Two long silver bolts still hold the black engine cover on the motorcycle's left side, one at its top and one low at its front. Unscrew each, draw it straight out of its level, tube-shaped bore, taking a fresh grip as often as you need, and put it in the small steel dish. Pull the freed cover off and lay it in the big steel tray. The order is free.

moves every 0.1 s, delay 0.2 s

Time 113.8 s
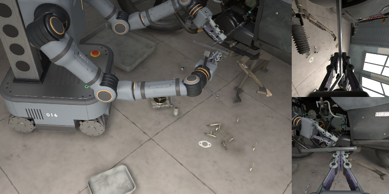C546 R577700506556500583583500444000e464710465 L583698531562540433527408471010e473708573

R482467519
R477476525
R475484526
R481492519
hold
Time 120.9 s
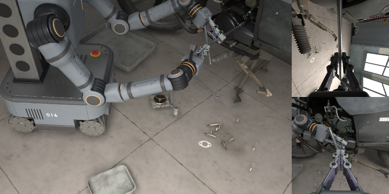C546 R561699510556500583583500444000e449720468 L582699531562541433527409470009e473708573

R515526521
R524521505
R527516488
R527506475
R527495471
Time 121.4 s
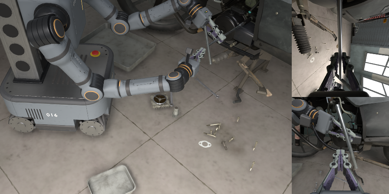C546 R563709519556499583583500444000e451719474 L582699531563541433527409470009e473708573

R525483472
R522473476
R515465483
R509460489
R501458498
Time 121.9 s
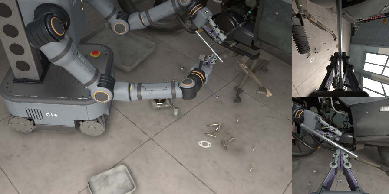C546 R574707508556500583583500444000e462712466 L582698531562540433527408470010e473708573

R495458505
R487462513
R481469520
R476478525
R475487525
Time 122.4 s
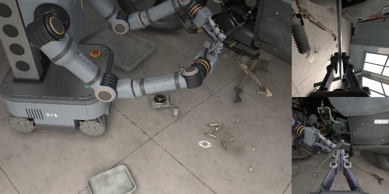C546 R574690508556500583583500444000e463711466 L582698531562540433527409470010e473708574

R483500508
R492512489
R494525476
R489532477
R481532493
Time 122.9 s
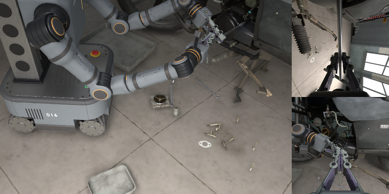C546 R567688512556500583583500444000e458715468 L582699531562541433527409470009e473708573

R477528510
R479526524
R487526528
R502527527
R515526521
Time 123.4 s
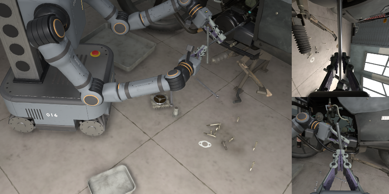C546 R560700511556500583583500444000e449720468 L582699531562541433527409470009e473708573

R524521505
R526516488
R527506475
R528496470
R526483472
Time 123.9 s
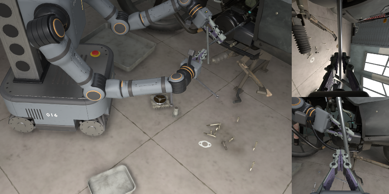C546 R566711516556499583583500444000e455717471 L582699531563540433527409470010e473708573

R522473476
R515465483
R509460489
R501458498
R495458505
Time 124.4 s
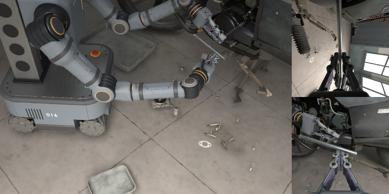C546 R576705507556500583583500444000e463711465 L582698531562540433527408470010e473708573

R487462513
R482468520
R476478525
R475486526
R481493520
